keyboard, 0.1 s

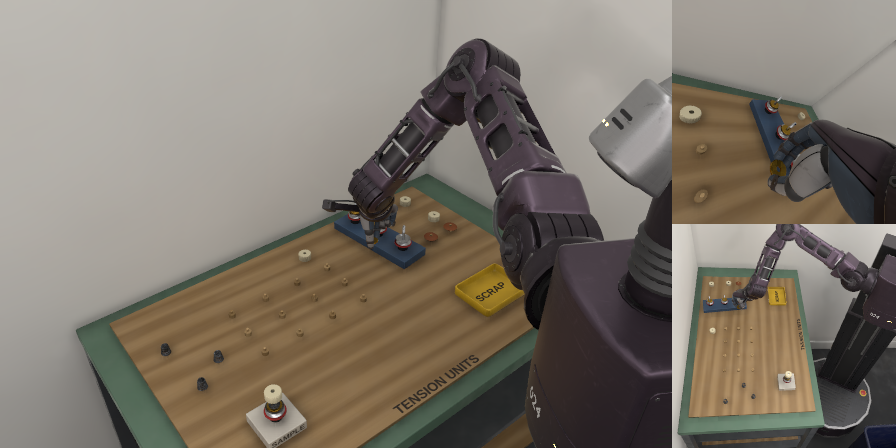R 56 741 984, 0 100 -1, 20 1 98, 16, tips 13 25 104, 20 54 106, 5 54 105, -9 35 47, -18 34 43. Base. Camera 837, -1 58 81, 100 2 0

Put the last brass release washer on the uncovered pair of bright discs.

> d12 r5 w11 e4 x16 ring 0 1 -1
